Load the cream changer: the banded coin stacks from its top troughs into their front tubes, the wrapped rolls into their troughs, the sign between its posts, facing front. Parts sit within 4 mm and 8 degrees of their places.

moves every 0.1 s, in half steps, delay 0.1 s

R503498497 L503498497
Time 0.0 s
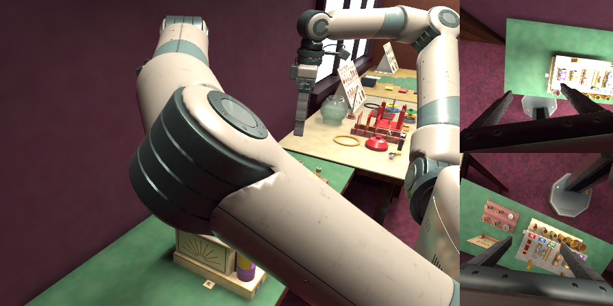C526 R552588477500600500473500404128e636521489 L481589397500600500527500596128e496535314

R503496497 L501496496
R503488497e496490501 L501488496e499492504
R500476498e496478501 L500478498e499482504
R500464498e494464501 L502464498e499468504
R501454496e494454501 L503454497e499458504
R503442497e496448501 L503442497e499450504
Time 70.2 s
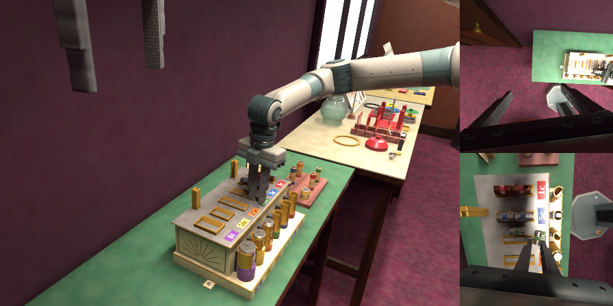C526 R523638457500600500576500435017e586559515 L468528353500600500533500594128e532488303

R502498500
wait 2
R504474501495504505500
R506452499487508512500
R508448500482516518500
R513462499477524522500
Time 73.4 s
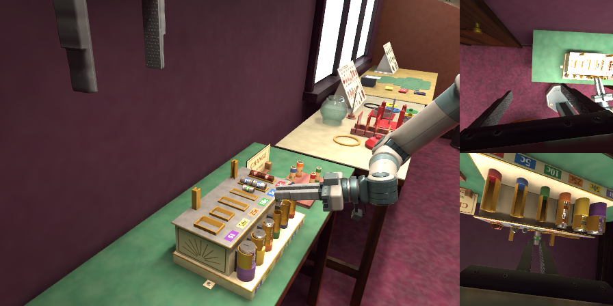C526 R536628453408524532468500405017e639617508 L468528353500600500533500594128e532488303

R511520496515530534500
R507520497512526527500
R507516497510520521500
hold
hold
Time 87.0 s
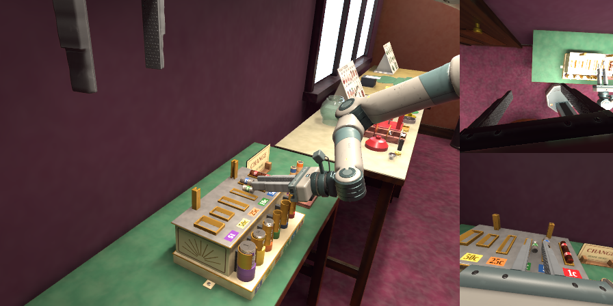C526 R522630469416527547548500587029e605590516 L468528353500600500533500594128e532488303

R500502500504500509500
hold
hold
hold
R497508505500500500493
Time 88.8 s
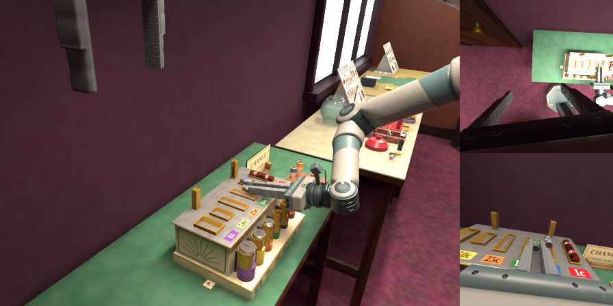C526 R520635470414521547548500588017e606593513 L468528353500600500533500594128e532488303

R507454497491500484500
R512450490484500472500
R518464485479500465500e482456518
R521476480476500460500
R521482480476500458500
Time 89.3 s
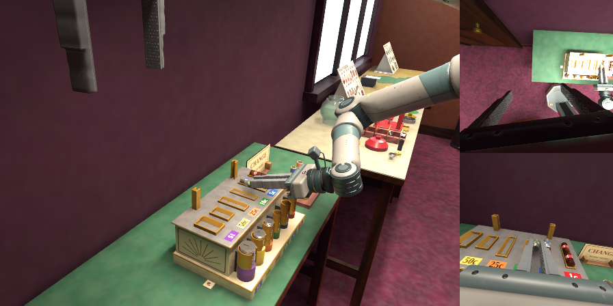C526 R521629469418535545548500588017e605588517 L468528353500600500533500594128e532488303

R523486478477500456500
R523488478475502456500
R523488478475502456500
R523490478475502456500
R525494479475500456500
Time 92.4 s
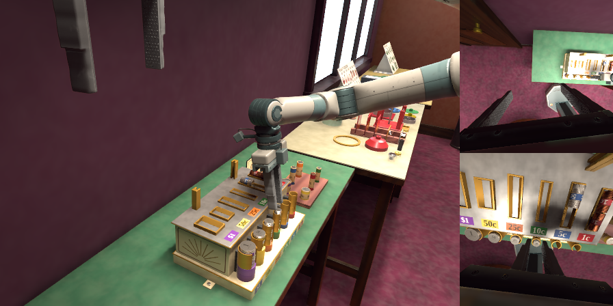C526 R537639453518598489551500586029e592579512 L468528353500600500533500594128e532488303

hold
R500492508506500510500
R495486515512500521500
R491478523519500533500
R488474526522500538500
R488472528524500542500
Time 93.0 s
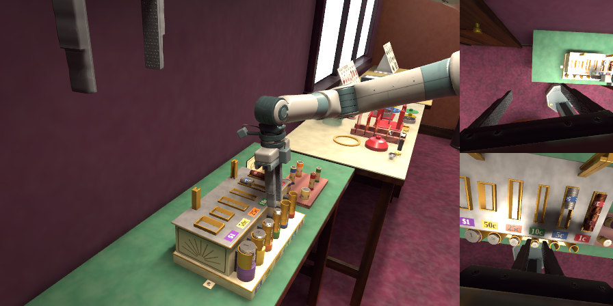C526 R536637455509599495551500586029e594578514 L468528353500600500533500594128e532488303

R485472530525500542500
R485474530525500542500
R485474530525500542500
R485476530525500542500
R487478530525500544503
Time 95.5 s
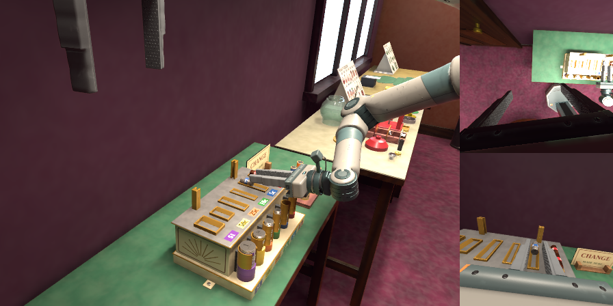C526 R522630480416520550551500586032e611590520 L468528353500600500533500594128e532488303

R490520506
R488528508
R492526507
R497518503
hold
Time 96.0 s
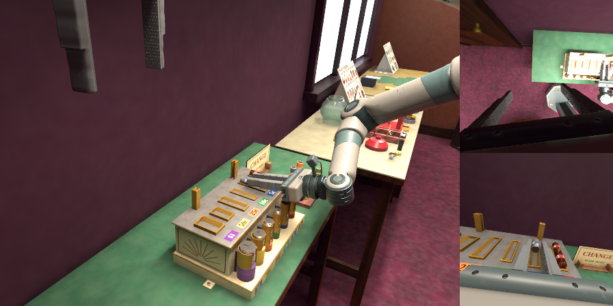C526 R520634481416520550551500586025e611592519 L468528353500600500533500594128e532488303

R502502500
R502500500498500500475
hold
hold
hold
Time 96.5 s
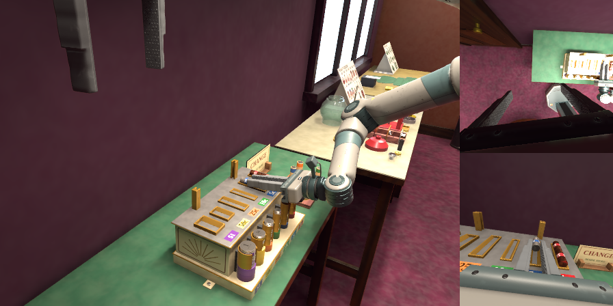C526 R520635481416521550551500586021e611592519 L468528353500600500533500594128e532488303

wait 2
R502470498497498493500
R507444497493500486500
R513436495485500476500
R523450489479500467500e488448528
R528464484476500462500
R531472480475500458500
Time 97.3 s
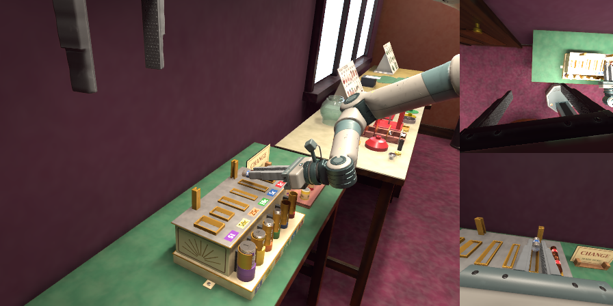C526 R521627480419534548551500586021e611586523 L468528353500600500533500594128e532488303

R533478481475500458500
R533480483475500458500
R535482481475500458500
R533484481475498456500
R535488479473498455500
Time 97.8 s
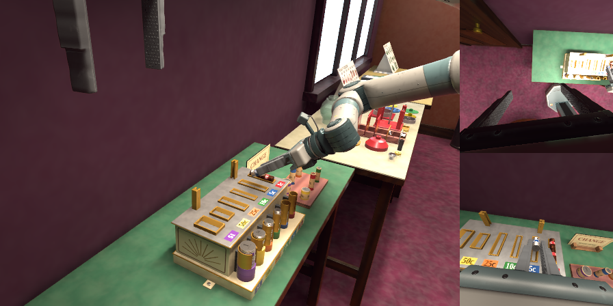C526 R527623476434564539551500586021e608577526 L468528353500600500533500594128e532488303

R535490479473500455500
R535496479473500455500
R535498479473500455500
R537504480473500455500
R538508478473500457500
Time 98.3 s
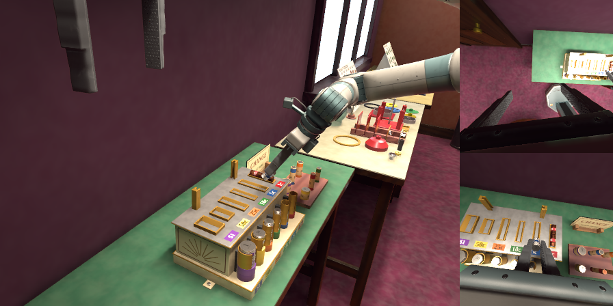C526 R534622472458587525551500586021e605571528 L468528353500600500533500594128e532488303

R538512478473500457500
R537516480475500458500
R535522479475500456500
R533528481475500456500
R528534484473500457500
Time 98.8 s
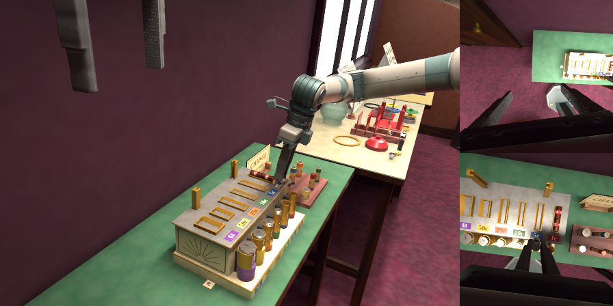C526 R541625468488599508551500586021e603569527 L468528353500600500533500594128e532488303

R523540489474500459500
R516540493479500467500
R511534496485500476500
R507522497491500486500
hold
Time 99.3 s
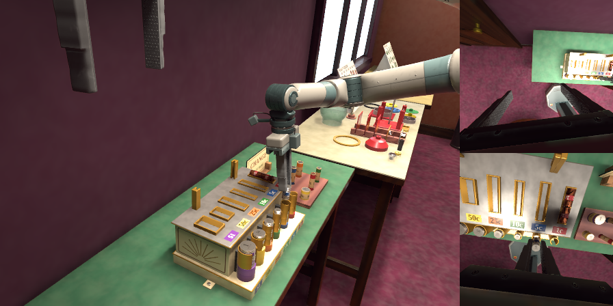C526 R544633466515599492551500586021e602573524 L468528353500600500533500594128e532488303

hold
hold
hold
R502510500
R504522501
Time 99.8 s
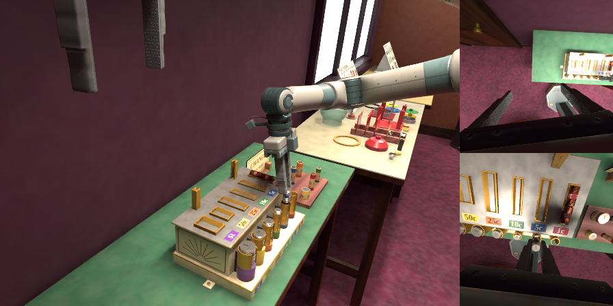C526 R545634466517598490551500586021e601573524 L468528353500600500533500594128e532488303

R504532501
R504534501500500500512
R504526501
hold
hold
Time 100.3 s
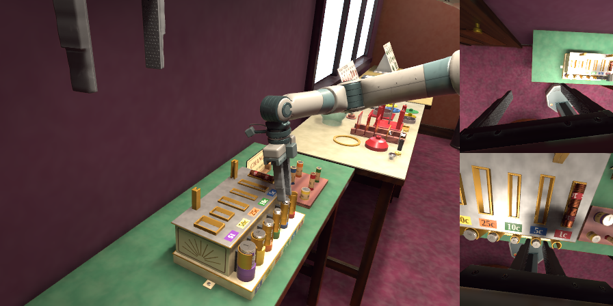C526 R545640466518598490551500586033e602576523 L468528353500600500533500594128e532488303

hold
hold
hold
R502496500
R502482500506500510500
R502466502512500519500
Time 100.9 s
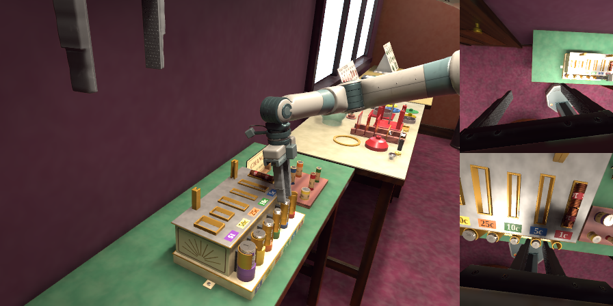C526 R545641466518598490551500586033e602576523 L468528353500600500533500594128e532488303

R502460509518500531500
R503462515522500538500
R502470519524500542500
R500474520525500542500
R499478524525500542500
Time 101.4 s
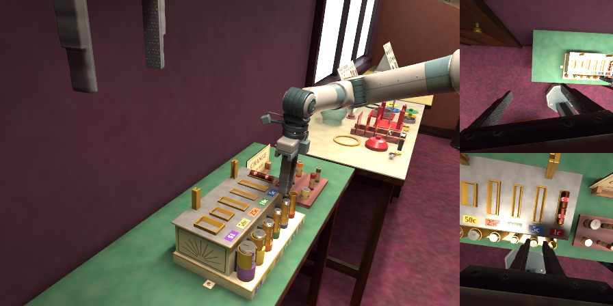C526 R545634468495600503551500586033e606574527 L468528353500600500533500594128e532488303

R499480524525500542500
R499482524525500542500
R497482524525500542497
R496484526525500544500
R496486526525500544500
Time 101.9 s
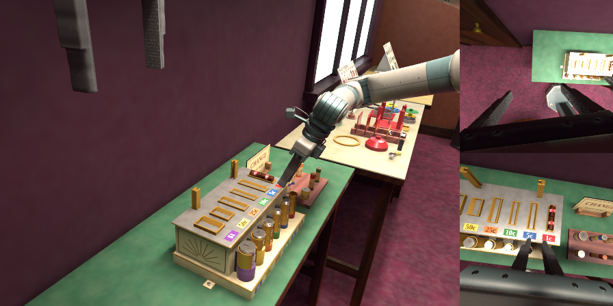C526 R544631473466592521551499586030e611574531 L468528353500600500533500594128e532488303

R496488526525500544500
R494490525525500542500
R492492527525500542500
R492494527525500542500
R492496529527500545500
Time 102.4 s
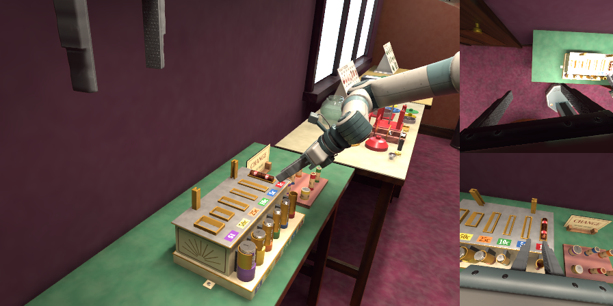C526 R542629479441572535551500586030e617578532 L468528353500600500533500594128e532488303

R492498529527500545500
R492498529527500545500
R492500527525500544500
R490500525525500544500
R491504523524500542500
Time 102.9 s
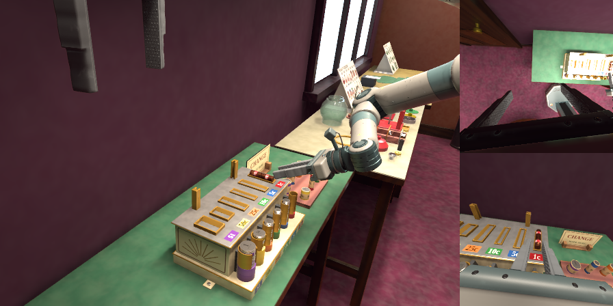C526 R540629485423544546551500586030e623585531 L468528353500600500533500594128e532488303

R492504517521500535500
R494504509517498526500
R497502503511498517500
hold
hold
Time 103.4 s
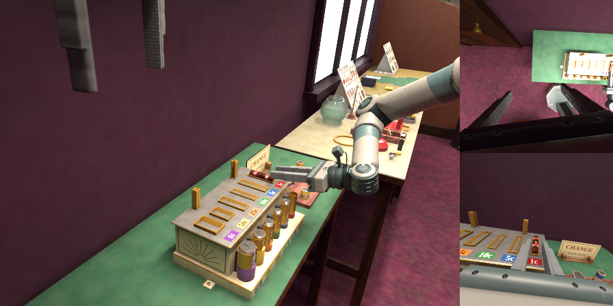C526 R538630487416521550551500586030e627591528 L468528353500600500533500594128e532488303

hold
hold
R497510503500500500493
R490520506
R490526506e491502494
R490524506
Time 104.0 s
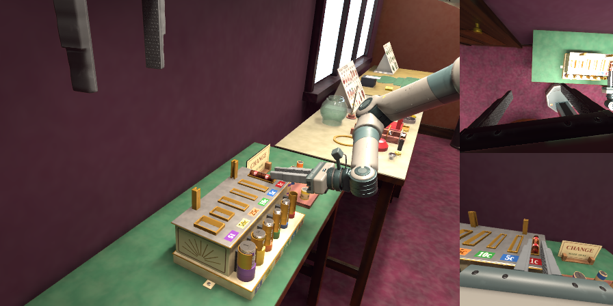C526 R538631488416520550551500586023e627592528 L468528353500600500533500594128e532488303

R495516503
hold
R502502500
R502500500500500500477
hold
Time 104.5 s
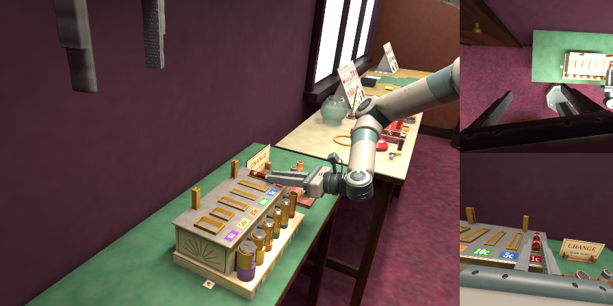C526 R536635488416520550551500586023e626592527 L468528353500600500533500594128e532488303

hold
hold
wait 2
R507476497496500491500
R509456496490500481500
R513448495484500472500
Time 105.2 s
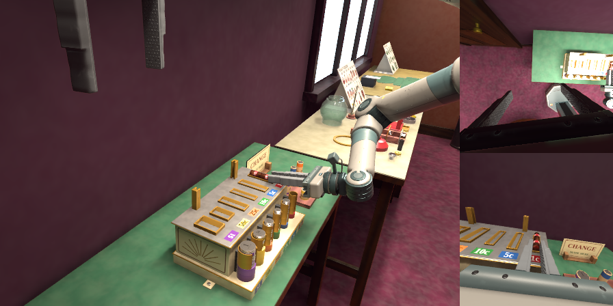C526 R536635488416522550551500586018e626592528 L468528353500600500533500594128e532488303

R516460491479500465500
R519474488476500462500
R521480488475500458500
R521484486475500458500
R521484486475500458500
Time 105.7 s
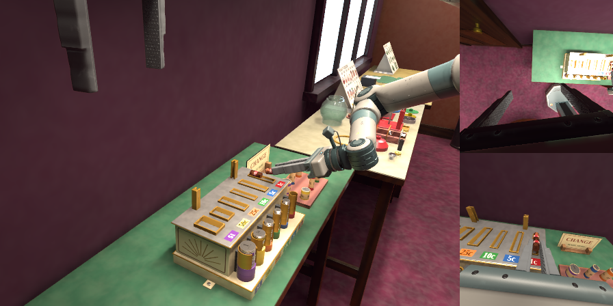C526 R539627487424548545551500586018e625583533 L468528353500600500533500594128e532488303

R521486486475500458500
R521488488473500455500
R523492487473500455500
R523494487473500455500
R523496487473500457500
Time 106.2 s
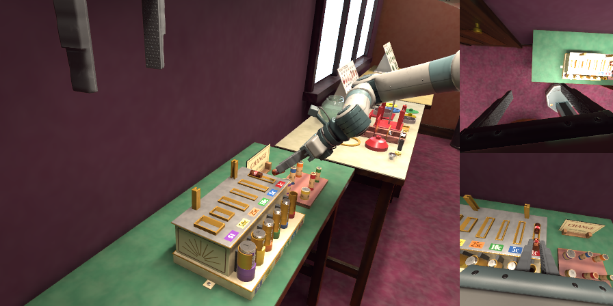C526 R543625485444575534551500586018e621573536 L468528353500600500533500594128e532488303

R523498487473500457500
R524502485473500457500
R524506485475500458500
R524510485475500456500
R524512485475500456500
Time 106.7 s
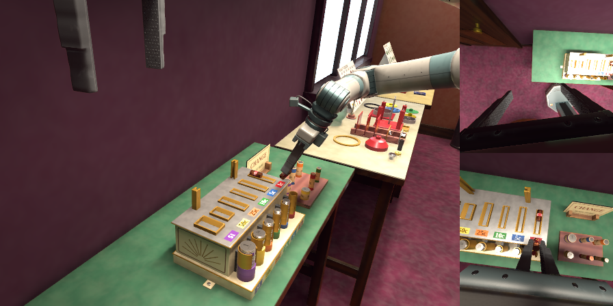C526 R547626482470594518551500586018e618567538 L468528353500600500533500594128e532488303

R523516487473500457500
R521518488473500457500
R521526490475500458500
R516530491476500460500
R512530492479500467500
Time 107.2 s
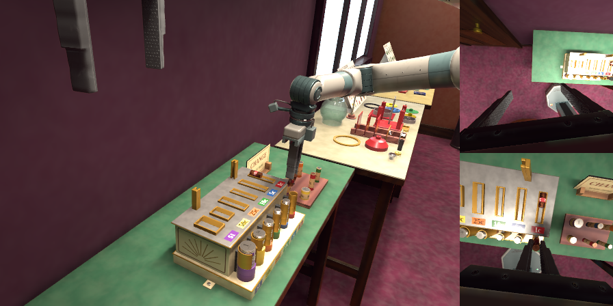C526 R551630480500600500551500586018e615566536 L468528353500600500533500594128e532488303

R507526495485500476500
R505516497491500486500e484504488
hold
hold
hold
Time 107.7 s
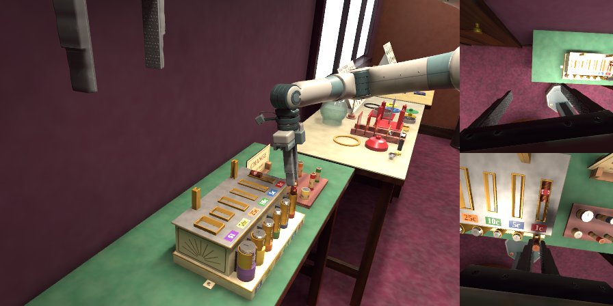C526 R552635479517598490551500586018e611567533 L468528353500600500533500594128e532488303

hold
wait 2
R502506500
R502516502
R502524500
R502526500500500500512
